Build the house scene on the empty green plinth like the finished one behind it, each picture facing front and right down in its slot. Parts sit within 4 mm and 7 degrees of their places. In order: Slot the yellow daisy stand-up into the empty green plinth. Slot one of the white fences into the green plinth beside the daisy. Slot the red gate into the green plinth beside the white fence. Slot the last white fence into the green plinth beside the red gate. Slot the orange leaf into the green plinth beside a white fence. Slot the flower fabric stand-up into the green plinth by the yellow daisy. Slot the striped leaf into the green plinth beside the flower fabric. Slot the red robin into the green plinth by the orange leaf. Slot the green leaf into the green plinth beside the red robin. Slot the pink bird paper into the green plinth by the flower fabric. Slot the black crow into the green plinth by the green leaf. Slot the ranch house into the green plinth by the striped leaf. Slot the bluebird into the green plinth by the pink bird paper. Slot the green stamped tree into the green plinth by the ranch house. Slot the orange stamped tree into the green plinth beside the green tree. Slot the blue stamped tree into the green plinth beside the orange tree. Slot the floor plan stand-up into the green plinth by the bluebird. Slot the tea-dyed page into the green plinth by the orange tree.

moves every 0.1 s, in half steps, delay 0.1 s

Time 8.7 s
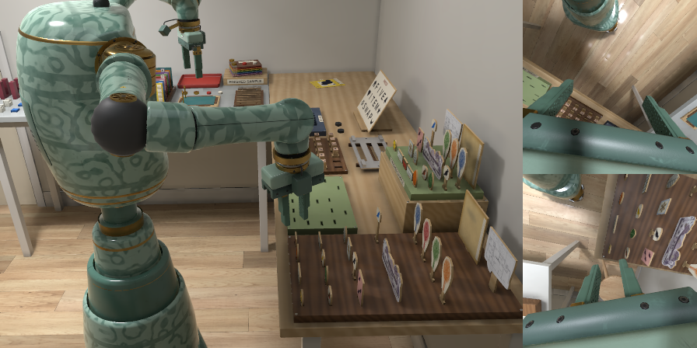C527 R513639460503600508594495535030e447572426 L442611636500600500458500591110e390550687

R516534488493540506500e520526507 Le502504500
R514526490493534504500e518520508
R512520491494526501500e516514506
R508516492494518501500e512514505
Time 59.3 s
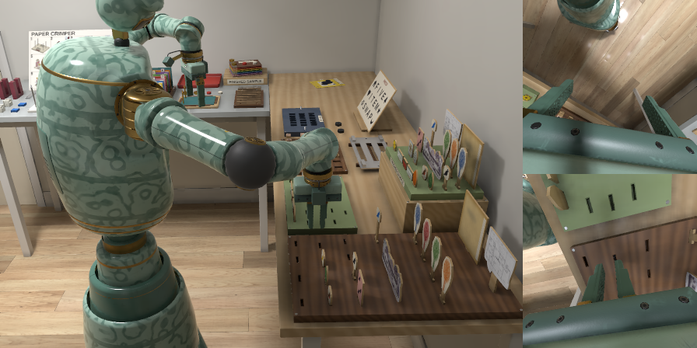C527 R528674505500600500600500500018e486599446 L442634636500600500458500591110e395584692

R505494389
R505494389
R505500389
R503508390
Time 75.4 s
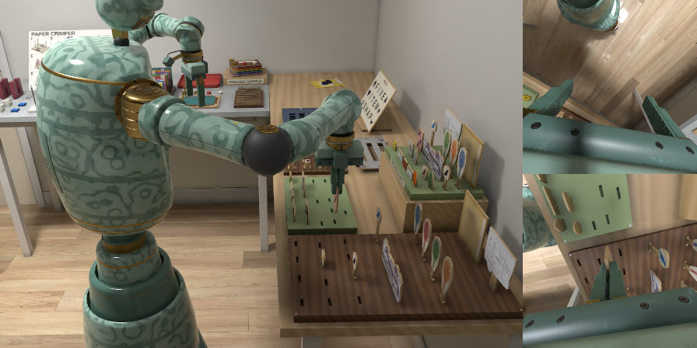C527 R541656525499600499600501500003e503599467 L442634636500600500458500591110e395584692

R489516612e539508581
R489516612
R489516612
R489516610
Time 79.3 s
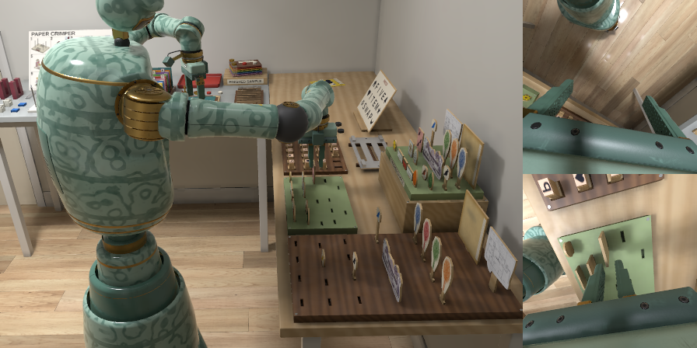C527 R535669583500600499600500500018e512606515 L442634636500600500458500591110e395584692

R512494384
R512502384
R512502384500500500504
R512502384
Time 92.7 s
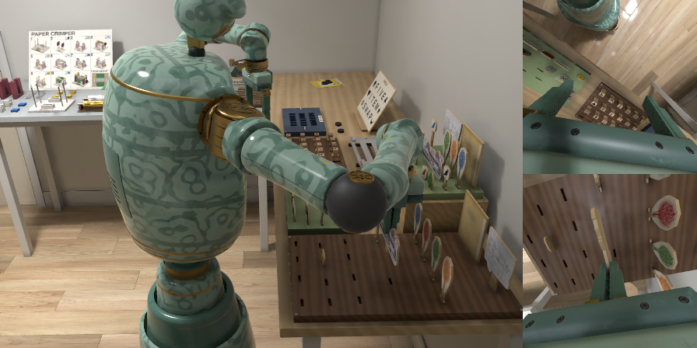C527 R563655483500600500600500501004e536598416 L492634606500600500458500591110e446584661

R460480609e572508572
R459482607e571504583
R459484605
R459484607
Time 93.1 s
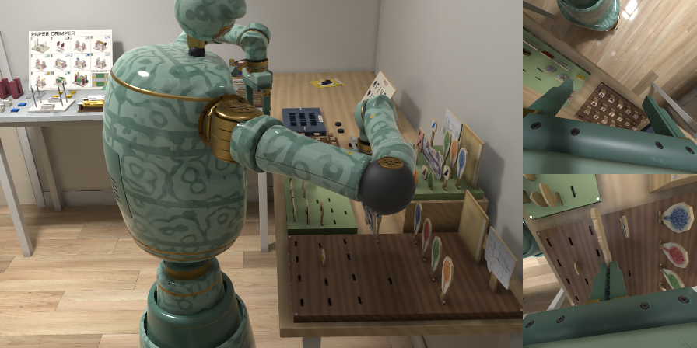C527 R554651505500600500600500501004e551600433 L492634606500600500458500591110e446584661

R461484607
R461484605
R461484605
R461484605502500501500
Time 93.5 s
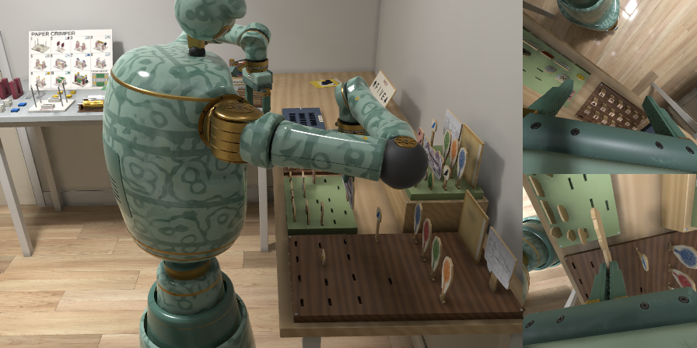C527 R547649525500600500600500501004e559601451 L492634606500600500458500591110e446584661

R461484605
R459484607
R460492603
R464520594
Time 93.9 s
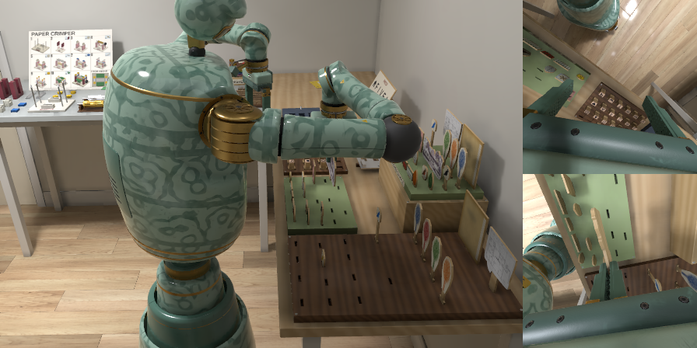C527 R538645549499600500600501501004e563600481 L492634606500600500458500591110e446584661

R472552575
R485582547
R493598520e486568516
R499590504
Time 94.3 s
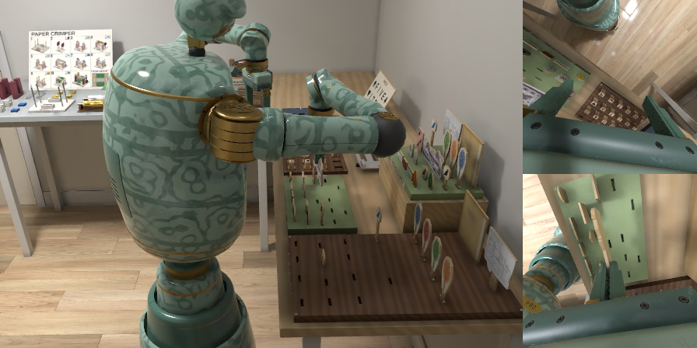C527 R534657561499600500600501501004e560605492 L492634606500600500458500591110e446584661

R500568498
R501536498
hold
hold
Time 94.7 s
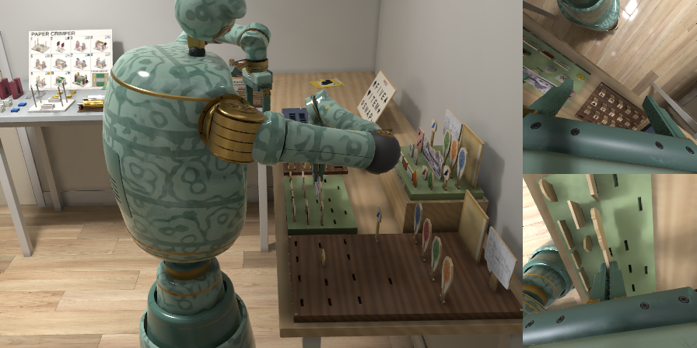C527 R534669561499600501600501501004e558615492 L492634606500600500458500591110e446584661

hold
R501514498
R503528497
R501530498
R500520498
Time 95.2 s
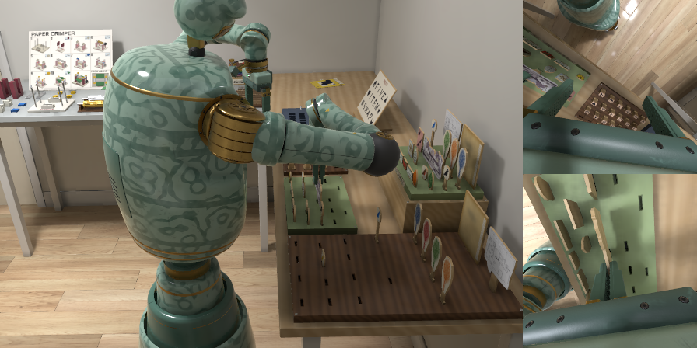C527 R534673561499600501600501501004e558617491 L492634606500600500458500591110e446584661

R500518498
R500518500
R500510500
hold
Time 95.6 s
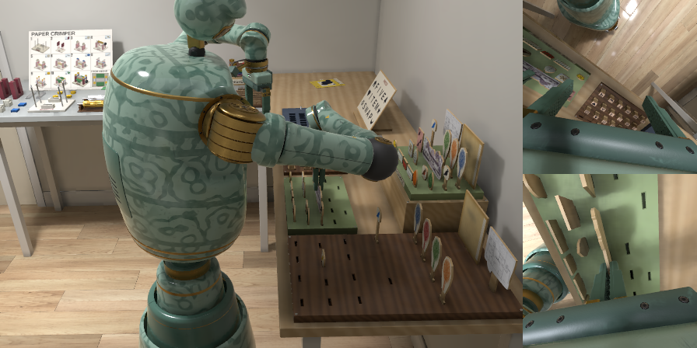C527 R534676560499600501600501501004e557619491 L492634606500600500458500591110e446584661

hold
R500506500500500500515
hold
R500504500
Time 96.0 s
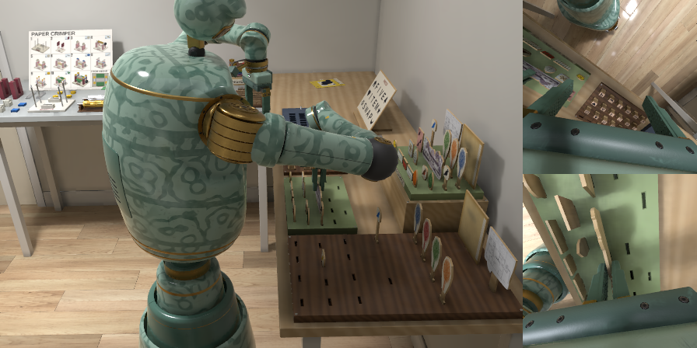C527 R534677560499600500600501501019e557619491 L492634606500600500458500591110e446584661

hold
R500482498
R500454498
R508428490
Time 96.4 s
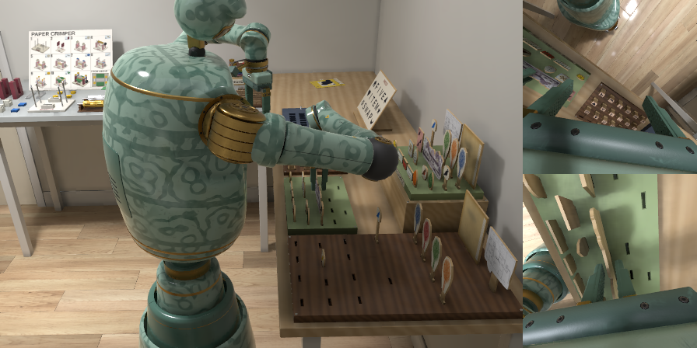C527 R534673560499600501600501501019e558617491 L492634606500600500458500591110e446584661

R518414473
R532426448
R547454424e515472420
R557476409498500500516e508484401
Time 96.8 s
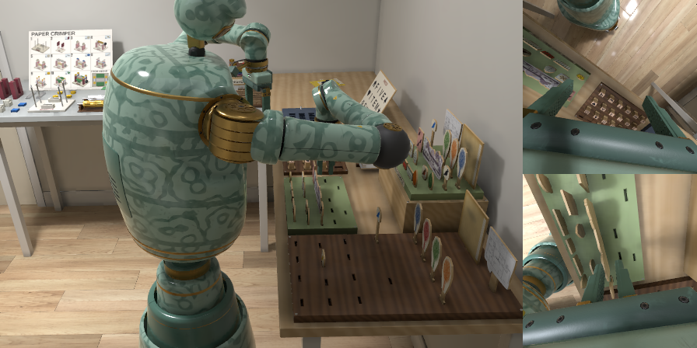C527 R541659551499600501600501501019e562607481 L492634606500600500458500591110e446584661

R562484404
R562486404
R562488404
R562488404
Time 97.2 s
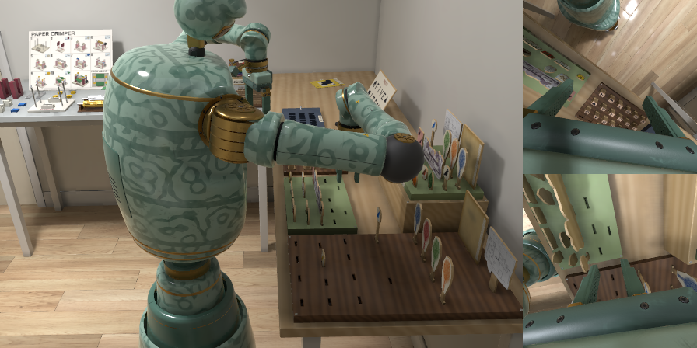C527 R552656534499600501600501501035e561605464 L492634606500600500458500591110e446584661

R562488404
R554508414
R543542433498502499500
R528564456
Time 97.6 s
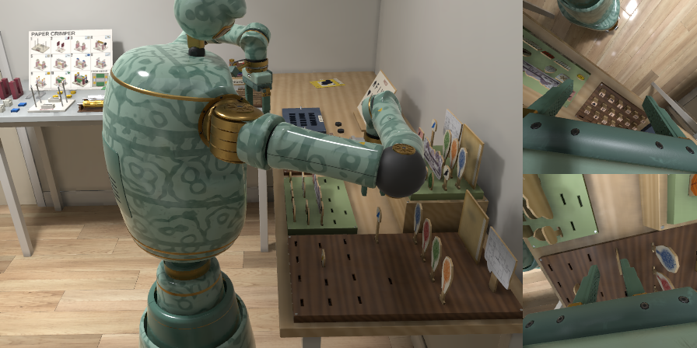C527 R565659514499600500600501500035e555602442 L492634606500600500458500591110e446584661

R513564480
R503544495
R500520500
hold
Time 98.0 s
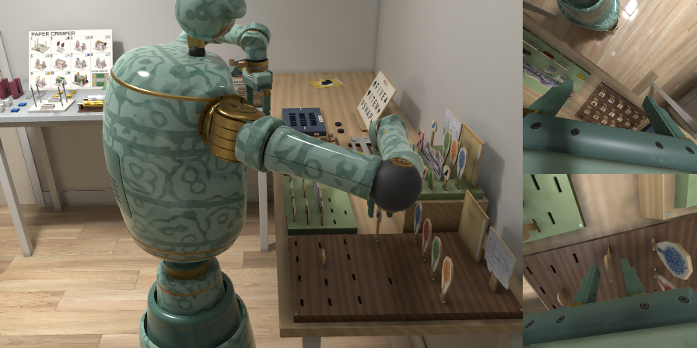C527 R567668511499600500600501500035e554606440 L492634606500600500458500591110e446584661

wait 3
R498498500
R499498502
hold
hold
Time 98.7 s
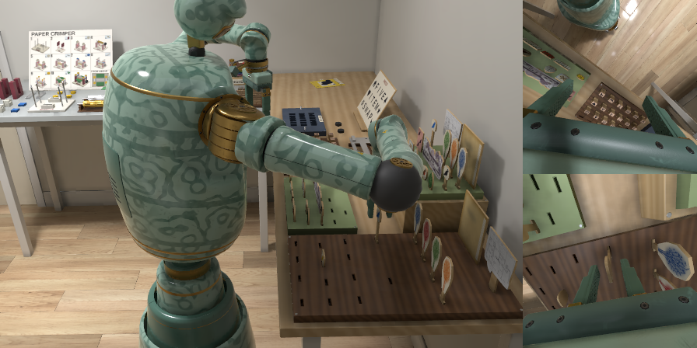C527 R567668511499600500600501500035e554606440 L492634606500600500458500591110e446584661

hold
R498500499
R496500499500500500466
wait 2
R500498500
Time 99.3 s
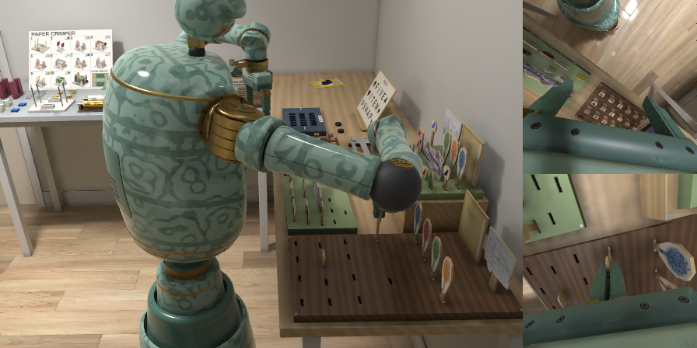C527 R566668511499600500600501500003e554606440 L492634606500600500458500591110e446584661

R500494500
R500470500
R498444500
R497416505
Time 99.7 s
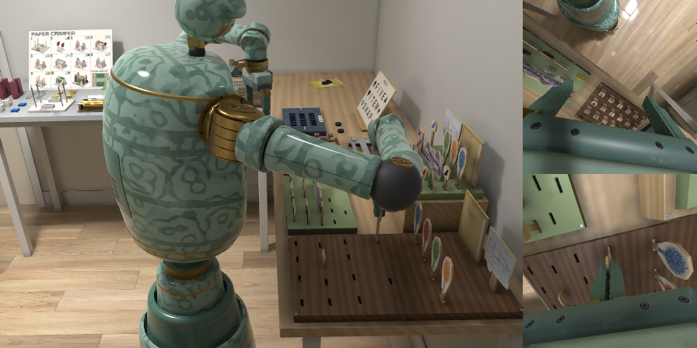C527 R567664511499600500600501500003e554604440 L492634606500600500458500591110e446584661

R492408518
R484434552
R476470583
R471498598
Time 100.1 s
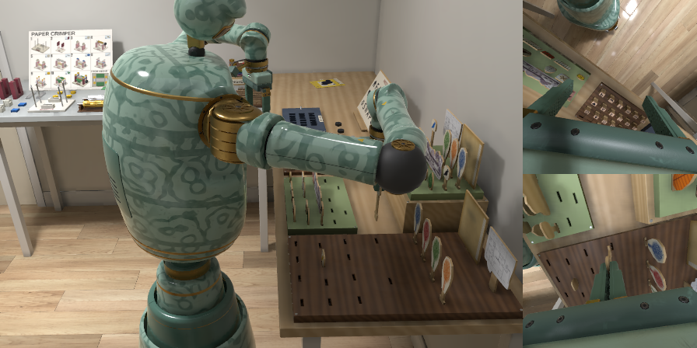C527 R564649518499600500600501500003e558598449 L492634606500600500458500591110e446584661

R470510603
R469516603
R469516603
R469516603
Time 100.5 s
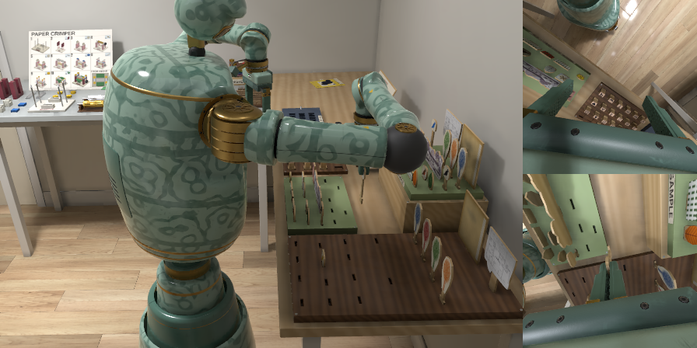C527 R558651540499600499600501500003e563600470 L492634606500600500458500591110e446584661

R469516603502498500500e497520602
R469516603e489520602
R471516604
R470514603
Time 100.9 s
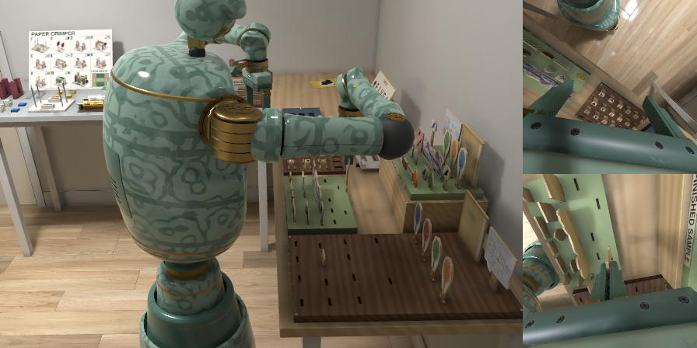C527 R552654561499600499600501501003e561603492 L492634606500600500458500591110e446584661

R469516603
R470518603
R473520598
R479520578
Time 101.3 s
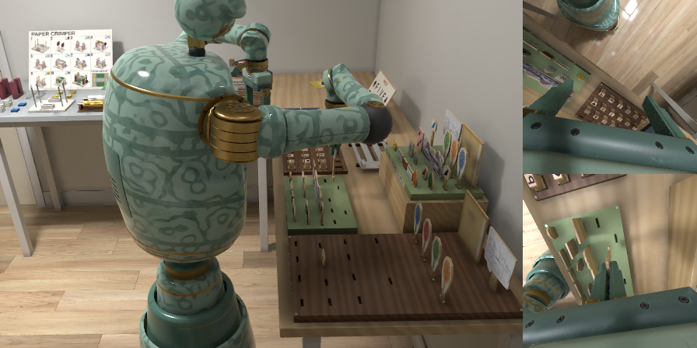C527 R546658582499600499600501501003e553604513 L492634606500600500458500591110e446584661

R485518553
R492512527
hold
hold
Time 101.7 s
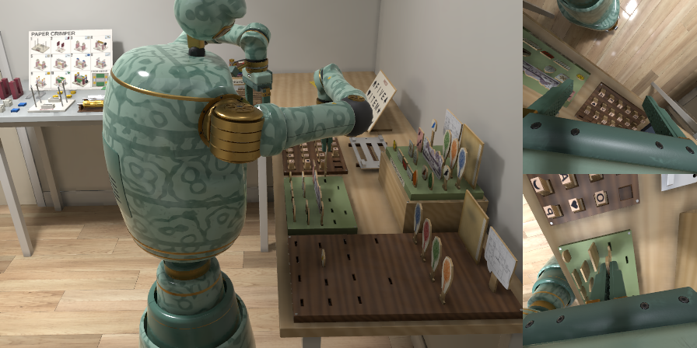C527 R543661592499600499600501501003e548605520 L492634606500600500458500591110e446584661

hold
hold
R501514498
R501528498
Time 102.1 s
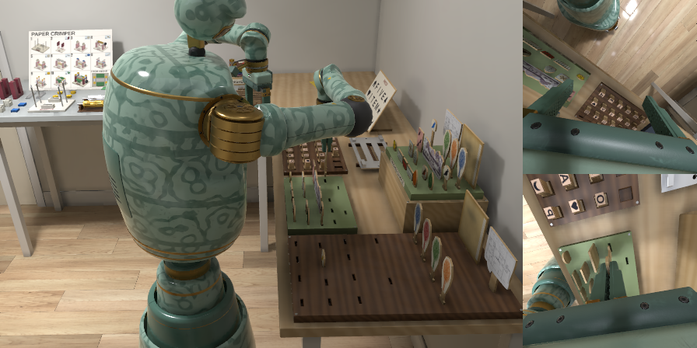C527 R543662592500600500600500501003e548605519 L492634606500600500458500591110e446584661

R501528498
R500520500
R500518500e496518501
R498518500500500498500
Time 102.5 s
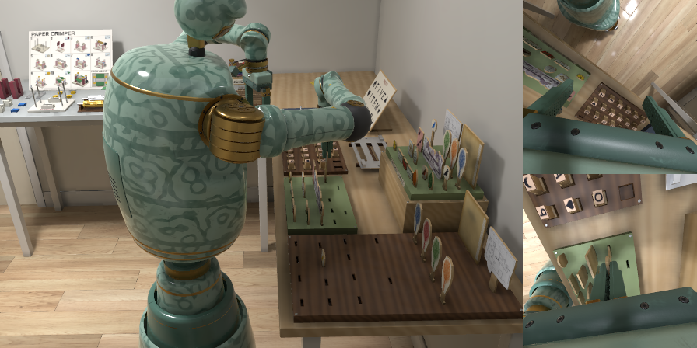C527 R543667592499600500600501501003e548609519 L492634606500600500458500591110e446584661

R498510500
hold
R500502498
hold
R500502498500500500510
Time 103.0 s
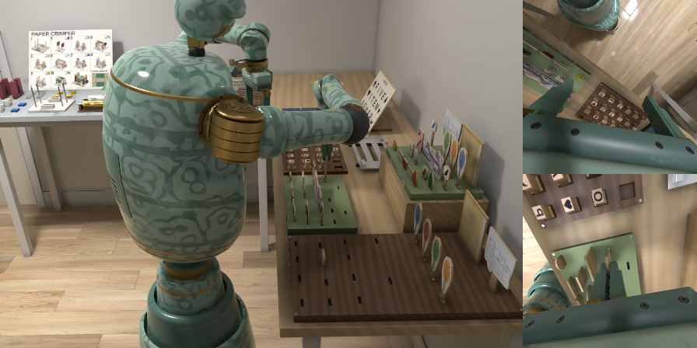C527 R543668592500600500600500501003e547610520 L492634606500600500458500591110e446584661

R500502498500500500505
hold
hold
R498498500
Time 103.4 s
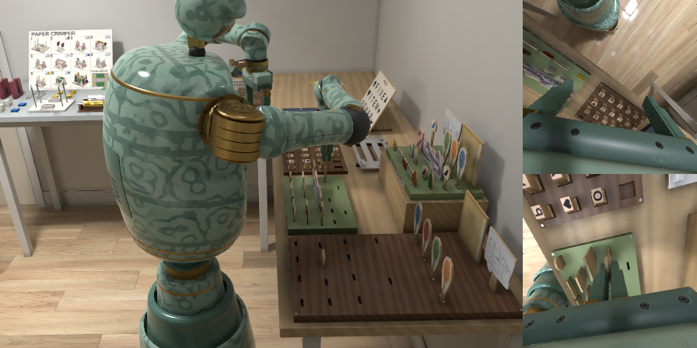C527 R543669592500600500600500501006e547610519 L492634606500600500458500591110e446584661

R498490500
R500482500
R500476500
R500474500
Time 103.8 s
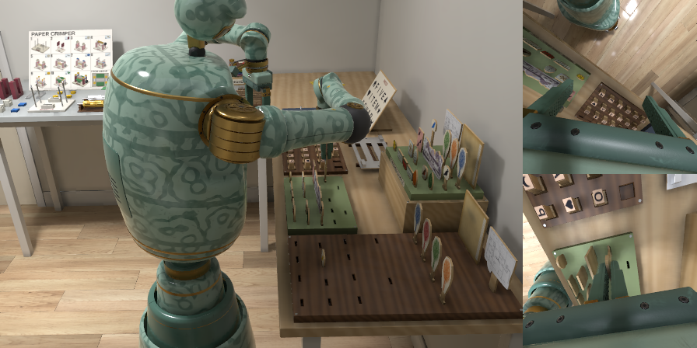C527 R543666592500600500600500501006e548608519 L492634606500600500458500591110e446584661

R500474500
R500474498
R499458496
R502442491500500500512
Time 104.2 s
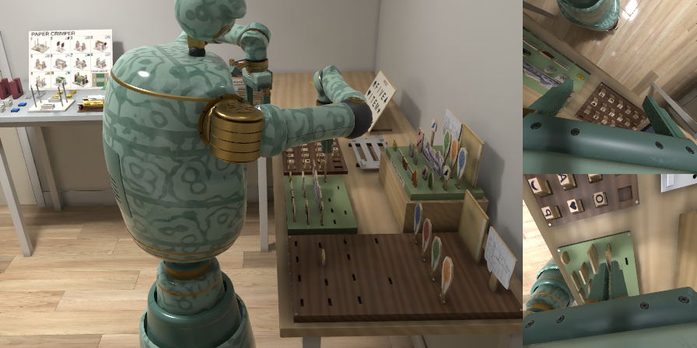C527 R543661592500600500600500501006e548606519 L492634606500600500458500591110e446584661

R512436468
R525446438
R534468415e543490419
R539488401
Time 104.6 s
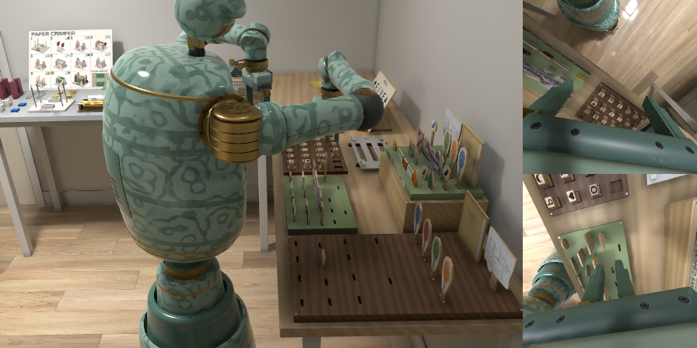C527 R548649581500600500600500501018e555598508 L492634606500600500458500591110e446584661

R538500397
R538500397
R540502397
R540502399498500500518
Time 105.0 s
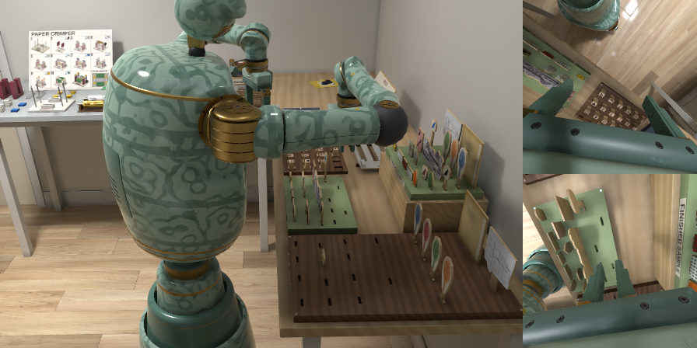C527 R555649563500600500600500501018e561599493 L492634606500600500458500591110e446584661

R540502397
R540502397e501504399
R541502395
R540502397
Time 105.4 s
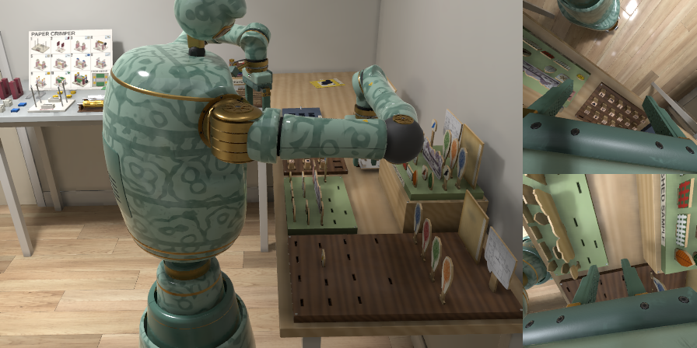C527 R564649539500600500600500501036e562599466 L492634606500600500458500591110e446584661

R540500399
R540500399
R538500399
R538500399
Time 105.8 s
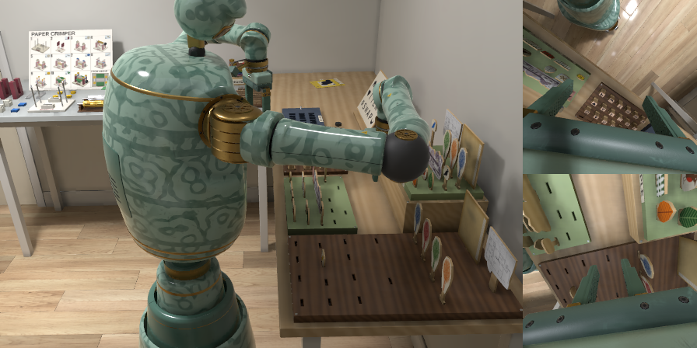C527 R573649518500600500600500501036e558597447 L492634606500600500458500591110e446584661

R540500397500502500500
R540500399
R538500399
R538502399498500500500
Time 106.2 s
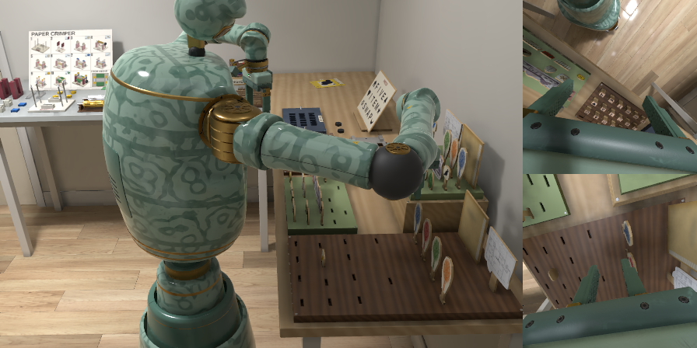C527 R580649500500600501600500500036e552596434 L492634606500600500458500591110e446584661

R540506399
R538514406
R530540422
R522564443
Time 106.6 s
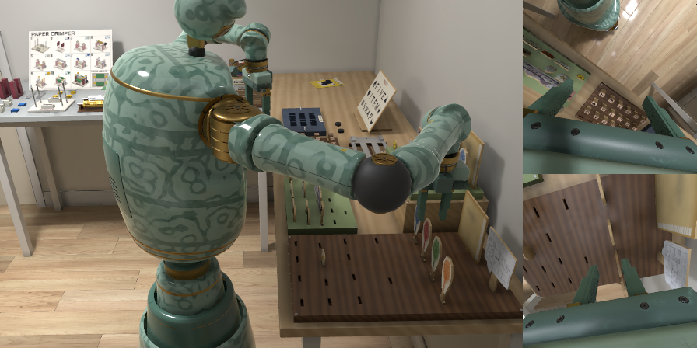C527 R589653478499600500600501500036e542596422 L492634606500600500458500591110e446584661

R512566468
R505552486
R500530498
hold
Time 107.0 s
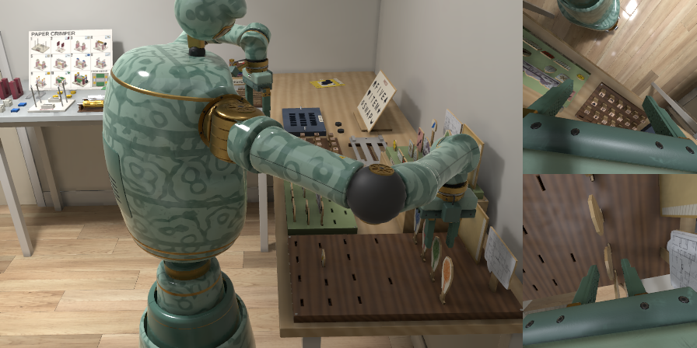C527 R591665473499600500600501500036e541600421 L492634606500600500458500591110e446584661

hold
hold
R498498500500500500464
hold
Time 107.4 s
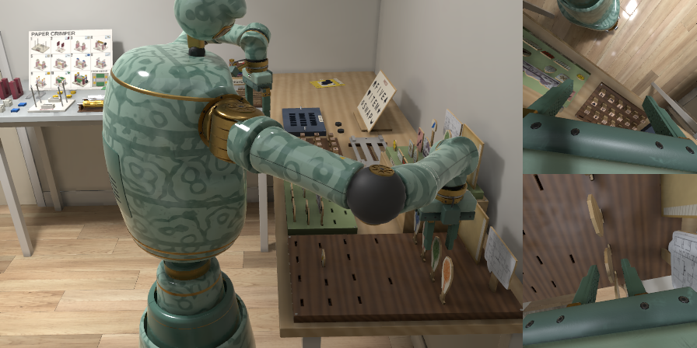C527 R591665474499600500600501500015e541600421 L492634606500600500458500591110e446584661

hold
hold
R500484500
R500454500
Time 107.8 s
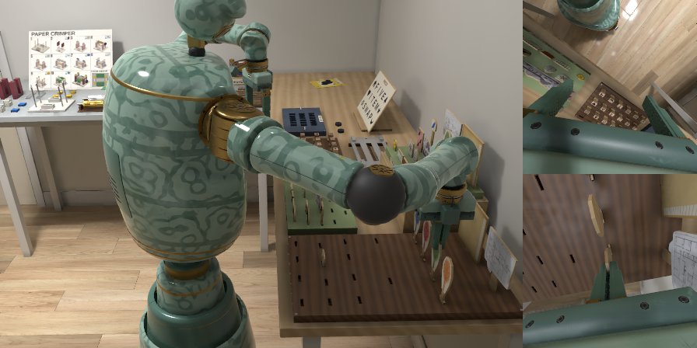C527 R591664474499600500600501500003e541599421 L492634606500600500458500591110e446584661

R497424503
R488406511
R474418534
R452456562
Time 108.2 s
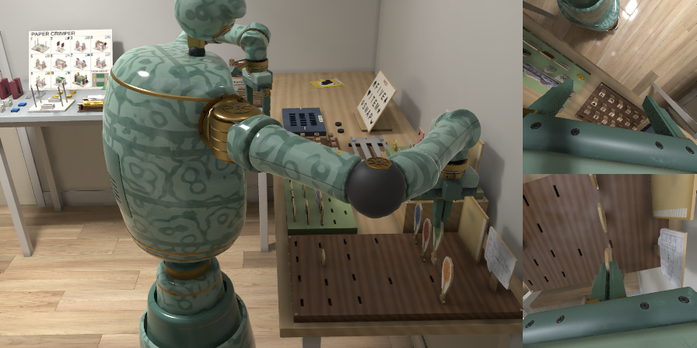C527 R588647476500600500600500500003e541595421 L492634606500600500458500591110e446584661

R439488584
R437506593
R440512598
R445514601
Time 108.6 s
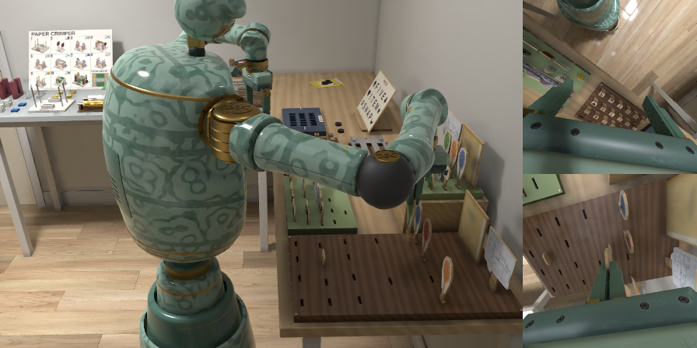C527 R577646492500600499600500500003e545595426 L492634606500600500458500591110e446584661

R450514602
R452512601
R452512601
R450514604
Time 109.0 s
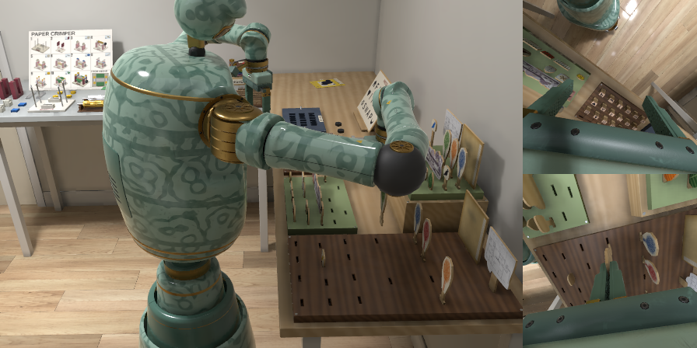C527 R567649513499600499600501500003e554598440 L492634606500600500458500591110e446584661

R450514604
R452512601
R451512599
R451512599
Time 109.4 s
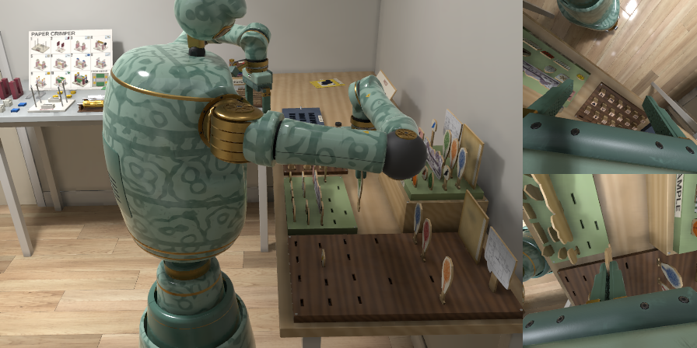C527 R555652537499600499600501500003e562602465 L492634606500600500458500591110e446584661

R452514601
R452514601
R458516587
R469518566
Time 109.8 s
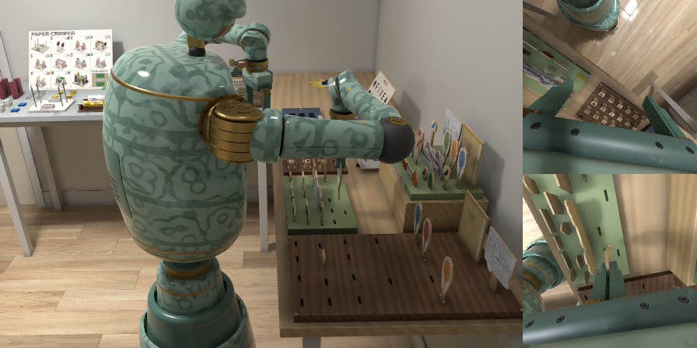C527 R545655557499600499600501500003e561604487 L492634606500600500458500591110e446584661

R481516540
R492508517
hold
hold
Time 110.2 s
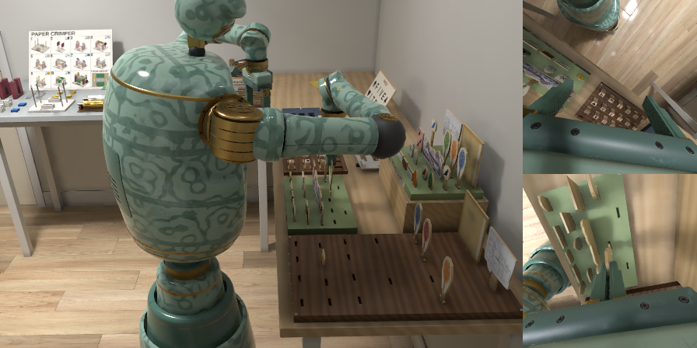C527 R543658563500600499600500500003e560606492 L492634606500600500458500591110e446584661

hold
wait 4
R500514498
R500528498
R500530498
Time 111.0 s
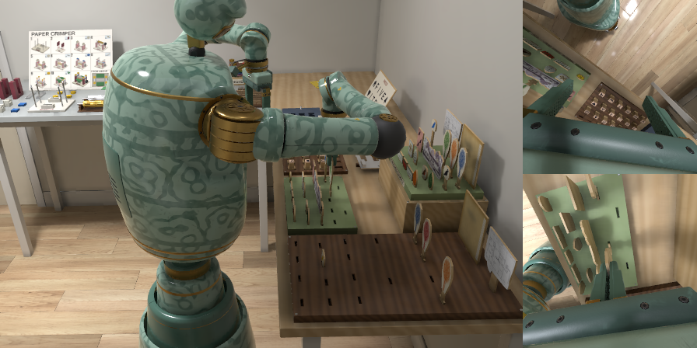C527 R543660562499600500600501500003e560607492 L492634606500600500458500591110e446584661

R498522500
R498518500
R501522498
R502512500500498502500
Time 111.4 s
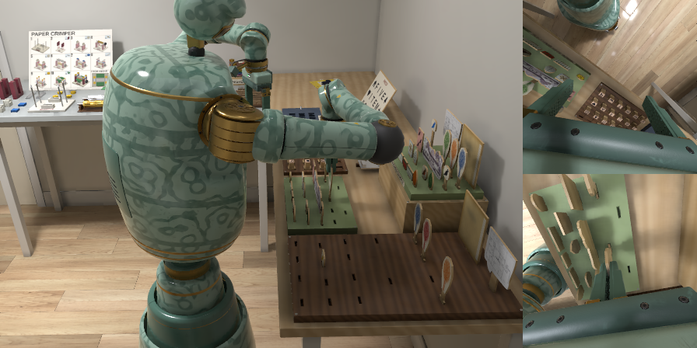C527 R543664562499600500600501500003e560610492 L492634606500600500458500591110e446584661

hold
hold
hold
R500506498500500500510
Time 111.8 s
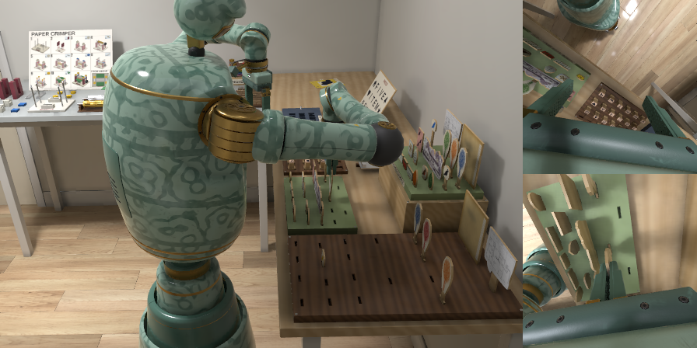C527 R543665562498600500600502501003e560610492 L492634606500600500458500591110e446584661

R500506498500500500505
hold
hold
R498492500
